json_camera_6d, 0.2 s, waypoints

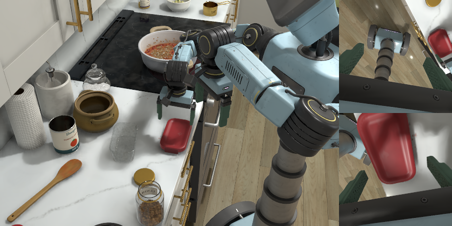R 23 20 1453, -2 78 63, -97 -18 19, 110. L 113 -9 1074, 0 78 63, -46 -56 69, 110. Camera 1007, 0 -78 -63
{"right": {"position": [0.023, 0.020, 1.453], "rotation": [-0.257, 0.602, -0.756, -0.966, -0.175, 0.189], "gripper": 0.110}, "left": {"position": [0.113, -0.009, 1.074], "rotation": [-0.887, 0.286, -0.363, -0.462, -0.556, 0.691], "gripper": 0.110}}

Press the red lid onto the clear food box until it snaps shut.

{"right": {"position": [0.028, 0.025, 1.451], "rotation": [-0.233, 0.606, -0.761, -0.972, -0.157, 0.172], "gripper": 0.110}, "left": {"position": [0.113, -0.009, 1.074], "rotation": [-0.887, 0.286, -0.363, -0.462, -0.556, 0.691], "gripper": 0.110}}
